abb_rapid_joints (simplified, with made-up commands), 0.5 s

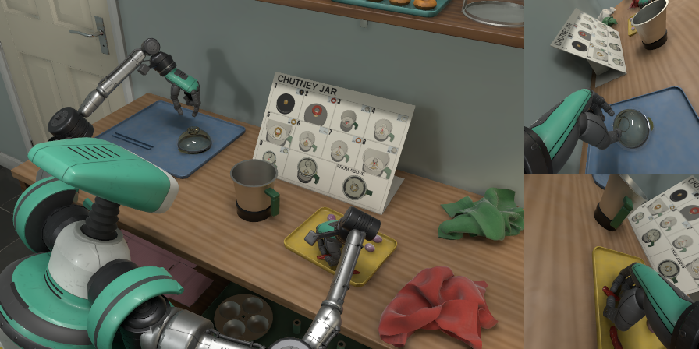R joints 118 68 -74 94 115 -79 -41, 593 -270 0, 0 0 -100, 38 93 0, 1, tips 18 34 106, 19 57 107, 7 44 67, -10 41 59, -21 40 53. L joints 139 59 -81 64 115 -94 -40, 629 368 131, -2 0 -100, -59 80 1, 16, tips 15 -25 124, 15 -68 125, 6 -44 74, -10 -40 66, -21 -39 60. Torso joints 36. Base. Camera -91 -828 878, 53 62 -58, 76 -65 0
T_ROB_R: MoveAbsJ [117.5,68.2,-73.8,93.8,115.4,-78.5,-40.9], v10, fine, tool0;
T_ROB_R: g_MoveTo 0.8;
T_ROB_R: Set_thumb [17.7,34.3,105.8];
T_ROB_R: Set_index [18.6,56.8,107.2];
T_ROB_R: Set_middle [6.6,43.5,66.6];
T_ROB_R: Set_ring [-9.7,41.0,58.6];
T_ROB_R: Set_little [-21.3,40.1,53.3];
T_ROB_L: MoveAbsJ [139.3,59.0,-81.1,63.8,114.8,-94.2,-39.8], v10, fine, tool0;
T_ROB_L: g_MoveTo 15.8;
T_ROB_L: Set_thumb [14.5,-25.1,123.9];
T_ROB_L: Set_index [15.0,-68.1,125.1];
T_ROB_L: Set_middle [6.1,-43.9,74.1];
T_ROB_L: Set_ring [-9.8,-40.2,66.1];
T_ROB_L: Set_little [-21.3,-39.2,59.8];
Set_torso [35.5];
Set_base [0.0,0.0,0.0];

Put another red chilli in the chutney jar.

T_ROB_R: MoveAbsJ [127.6,60.5,-71.5,89.6,115.9,-86.3,-30.9], v200, fine, tool0;
T_ROB_R: g_MoveTo 0.0;
T_ROB_R: Set_thumb [17.9,36.9,104.5];
T_ROB_R: Set_index [19.2,53.2,105.8];
T_ROB_R: Set_middle [6.5,43.5,67.0];
T_ROB_R: Set_ring [-9.8,41.6,58.9];
T_ROB_R: Set_little [-21.3,40.1,54.3];
T_ROB_L: MoveAbsJ [139.3,58.9,-81.1,63.7,114.8,-94.2,-39.9], v10, fine, tool0;
T_ROB_L: g_MoveTo 15.7;
T_ROB_L: Set_thumb [14.6,-25.2,123.9];
T_ROB_L: Set_index [14.7,-68.3,125.1];
T_ROB_L: Set_middle [6.0,-43.9,74.2];
T_ROB_L: Set_ring [-9.8,-40.2,66.2];
T_ROB_L: Set_little [-21.1,-39.3,59.9];
Set_base [0.1,-0.1,0.0];
